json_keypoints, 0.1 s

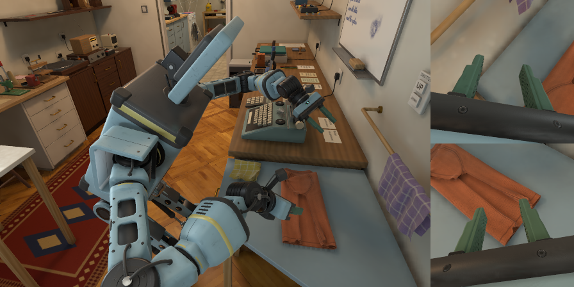R 526 -188 893, 63 49 -60, 71 -68 20, 44. L 660 144 996, 71 -50 -50, -71 -50 -50, 49. Base. Camera 424 -732 1459, -18 82 -55, 98 19 -4
{"right": {"points": [450.1, -247.3, 964.9, 503.3, -166.5, 887.0, 548.9, -210.0, 899.5]}, "left": {"points": [575.3, 204.2, 1056.3, 635.6, 127.3, 978.7, 684.3, 161.4, 1013.1]}, "base": [0.0, 0.0, 0.000]}

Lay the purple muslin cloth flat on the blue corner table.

{"right": {"points": [469.1, -261.3, 965.5, 525.6, -182.5, 887.9, 572.1, -222.0, 908.1]}, "left": {"points": [585.2, 186.6, 1048.5, 645.7, 109.8, 971.0, 694.3, 143.9, 1005.5]}, "base": [0.1, 0.1, 0.000]}
